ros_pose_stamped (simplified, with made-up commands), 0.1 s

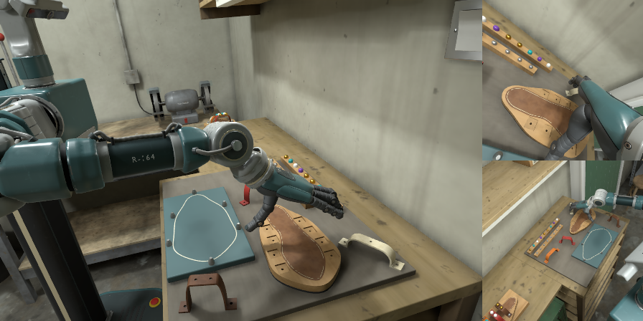R 641 -316 61, 4 0 -100, 98 17 4, 96, tips 15 -36 107, 21 130 107, 4 131 108, -13 131 104, -30 123 86. Base. Camera 560 -780 415, -1 91 -41, 100 -2 -8
pose: {position: {x: 0.6407, y: -0.3164, z: 0.0611}, orientation: {x: 0.644, y: 0.764, z: 0.015, w: 0.016}}
gripper: {position: 0.0960}
thumb: {thumb_x: 0.0145, thumb_y: -0.0360, thumb_z: 0.1067}
index: {index_x: 0.0211, index_y: 0.1297, index_z: 0.1071}
middle: {middle_x: 0.0038, middle_y: 0.1306, middle_z: 0.1080}
ring: {ring_x: -0.0127, ring_y: 0.1306, ring_z: 0.1043}
little: {little_x: -0.0301, little_y: 0.1227, little_z: 0.0862}
base: {forward: 0.0000, left: 0.0000, turn_left: 0.000}

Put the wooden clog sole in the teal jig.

pose: {position: {x: 0.6412, y: -0.3194, z: 0.0608}, orientation: {x: 0.644, y: 0.764, z: 0.015, w: 0.018}}
thumb: {thumb_x: 0.0145, thumb_y: -0.0362, thumb_z: 0.1066}
index: {index_x: 0.0211, index_y: 0.1294, index_z: 0.1072}
middle: {middle_x: 0.0039, middle_y: 0.1306, middle_z: 0.1080}
ring: {ring_x: -0.0126, ring_y: 0.1306, ring_z: 0.1042}
little: {little_x: -0.0303, little_y: 0.1247, little_z: 0.0835}
base: {forward: -0.0001, left: -0.0002, turn_left: 0.000}
